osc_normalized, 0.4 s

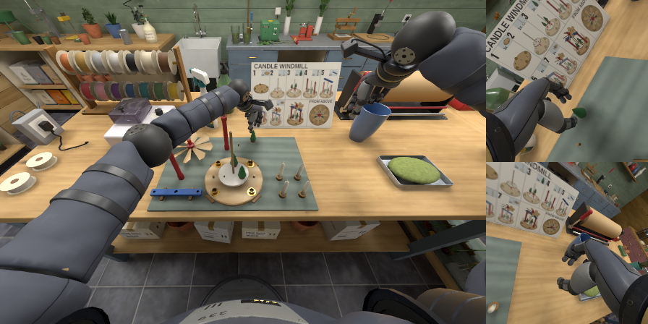R 549 -359 260, 0 0 -100, 87 -50 0, 35, tips 15 22 124, 24 72 125, 6 72 125, -10 41 66, -21 39 59. L 712 -82 91, 0 1 -100, -84 54 1, 38, tips 15 -20 125, 24 -73 125, 6 -73 125, -10 -40 66, -21 -39 60. Base. Head -3 49. Camera 128 -4 524, 66 -3 -75, -5 -100 0

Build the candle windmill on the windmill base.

[0.001, 0.002, 0.000, 0.000, 0.000, 0.000, 0.26, 0.000, 0.000, 0.000, 0.000, 0.000, 0.000, 0.000, 0.000, 0.000, 0.000, 0.000, 0.000, 0.000, 0.000, 0.000, -0.005, 0.000, -0.058, 0.000, 0.000, 0.000, 0.35, 0.001, -0.039, 0.000, 0.000, 0.027, 0.000, 0.000, 0.032, 0.000, 0.000, 0.000, 0.000, 0.000, 0.000, 0.000, 0.000, 0.000, 0.000, 0.000, 0.000]
